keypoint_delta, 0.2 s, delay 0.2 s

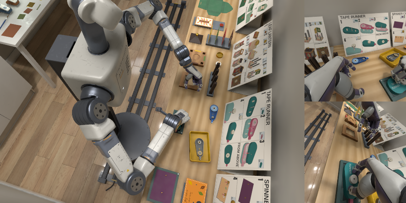R 149 1093 431, -1 100 -1, 66 1 75, 37, tips 15 21 124, 24 72 125, 7 73 125, -10 40 64, -21 39 57. L 239 1025 611, -12 83 -55, -97 3 25, 39, tips 15 -10 124, 15 -84 125, 6 -44 74, -10 -40 66, -21 -39 59. Base. Camera 1942, 0 89 45, 100 0 0

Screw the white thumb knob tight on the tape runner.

R502499498542501484456500521t500499500i500501500m500500500r500500502l500500502 L500500500504500500496500502t500500500i500499500m500500500l500500500 B500500500
